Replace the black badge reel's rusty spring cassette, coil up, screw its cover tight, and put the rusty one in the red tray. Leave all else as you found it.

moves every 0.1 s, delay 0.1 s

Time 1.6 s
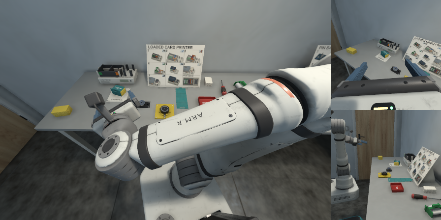C550 R454566318458529586583474549110e567522283

hold
B497500500
B489500500
B478500500
B468500500
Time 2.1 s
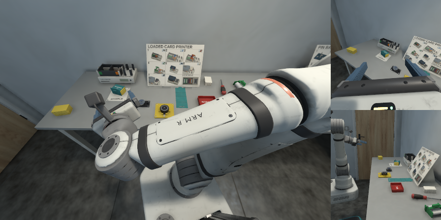C550 R454566318458529586583474549110e567522284

B460500499
B454500499
B450500499
B449500499
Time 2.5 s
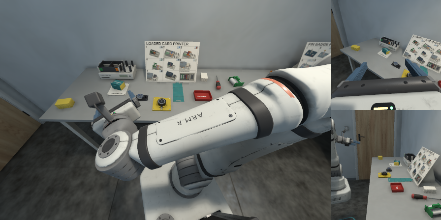C550 R454566318458529586583474549110e567522286

B451500498
B456500498
B463500498
B473500498
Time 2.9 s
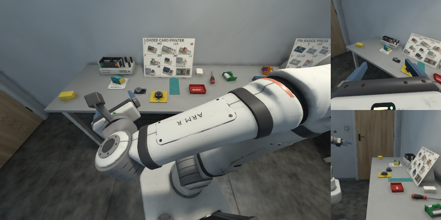C550 R454566318458529586583474549110e567522286

B484500498
hold
hold
hold
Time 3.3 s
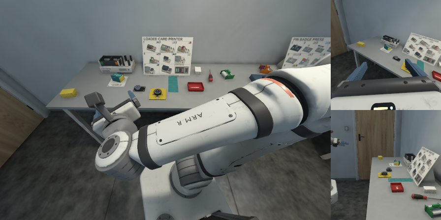C550 R454566318458529586583474549110e567522284

R504500518496510504460 B500500500
R508501538491521509460
R512503551487530515460
R516504555486533520460
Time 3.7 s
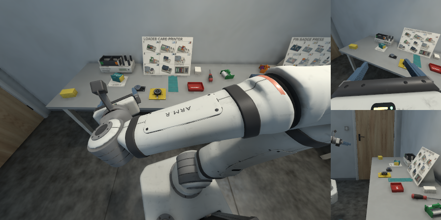C550 R456567329472533590593485534101e564520278

R519505555486535524460
R520506552488534526463
R520507549490534527500
R521508546492533529500
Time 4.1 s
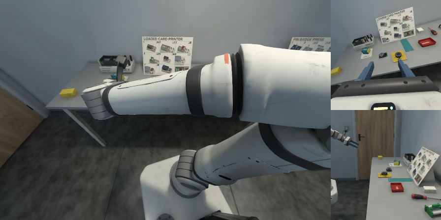C550 R464569351502547588597521486065e549515268

R521508544494533530500
R522508541495533530500
R522508539497532530500
R523508538499532530500
